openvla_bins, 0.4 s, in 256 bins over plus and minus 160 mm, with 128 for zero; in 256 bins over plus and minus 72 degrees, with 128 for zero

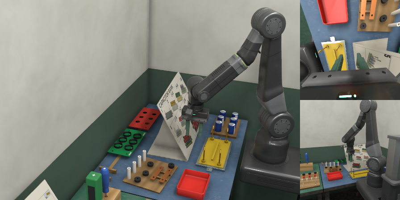R 192 147 1646, -1 90 43, -94 -16 29, 43. Base. Camera 1766, 2 -90 -43

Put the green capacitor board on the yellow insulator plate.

62 122 95 128 128 128 100 128 128 128
